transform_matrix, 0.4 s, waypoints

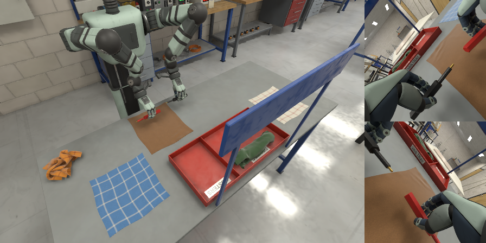R 379 -27 60, 0 0 -100, 100 9 0, 13, tips 13 24 104, 18 51 106, 3 50 105, -10 48 102. L 365 162 78, -1 -4 -100, -100 1 1, 14, tips 12 -23 104, 18 -49 106, 4 -50 105, -11 -50 102. Base. Camera 1086 -309 770, -57 40 -72, 58 82 -1
right matrix: -0.093 0.996 0.001 0.379 0.996 0.093 0.000 -0.027 0.000 0.001 -1.000 0.060; gripper: 0.013; thumb: 0.013 0.024 0.104; index: 0.018 0.051 0.106; middle: 0.003 0.050 0.105; ring: -0.010 0.048 0.102
left matrix: -0.011 -1.000 -0.008 0.365 -0.999 0.011 -0.038 0.162 0.038 0.008 -0.999 0.078; gripper: 0.014; thumb: 0.012 -0.023 0.104; index: 0.018 -0.049 0.106; middle: 0.004 -0.050 0.105; ring: -0.011 -0.050 0.102
base: 0.000 0.000 0.000

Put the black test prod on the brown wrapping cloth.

right matrix: -0.142 0.990 0.003 0.365 0.990 0.142 -0.001 0.016 -0.001 0.003 -1.000 0.052; gripper: 0.000; thumb: 0.012 0.043 0.098; index: 0.017 0.042 0.103; middle: 0.004 0.043 0.102; ring: -0.010 0.044 0.100
left matrix: -0.022 -1.000 -0.006 0.358 -0.998 0.022 -0.058 0.204 0.059 0.004 -0.998 0.077; gripper: 0.000; thumb: 0.012 -0.044 0.097; index: 0.017 -0.036 0.101; middle: 0.004 -0.046 0.104; ring: -0.011 -0.046 0.101
